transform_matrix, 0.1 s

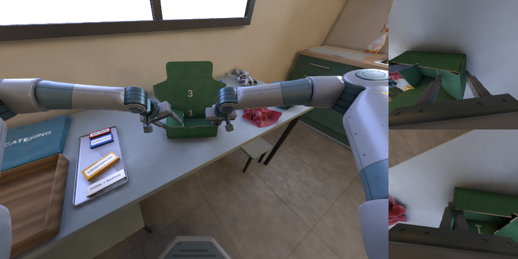R 661 -110 39, 48 2 -88, -6 100 -1, 9. L 641 116 67, 50 -30 -81, -6 92 -38, 73. Base. Head 0 43. Camera 135 1 499, 73 0 -68, 0 -100 0
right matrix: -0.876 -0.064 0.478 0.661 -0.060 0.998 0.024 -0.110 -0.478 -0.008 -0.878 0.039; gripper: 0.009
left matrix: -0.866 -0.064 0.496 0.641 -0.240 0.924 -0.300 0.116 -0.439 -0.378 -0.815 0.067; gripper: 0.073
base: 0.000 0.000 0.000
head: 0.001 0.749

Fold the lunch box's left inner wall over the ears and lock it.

right matrix: -0.878 -0.066 0.473 0.661 -0.062 0.998 0.024 -0.110 -0.474 -0.008 -0.880 0.029; gripper: 0.000
left matrix: -0.869 -0.066 0.490 0.643 -0.208 0.948 -0.241 0.113 -0.448 -0.311 -0.838 0.057; gripper: 0.070
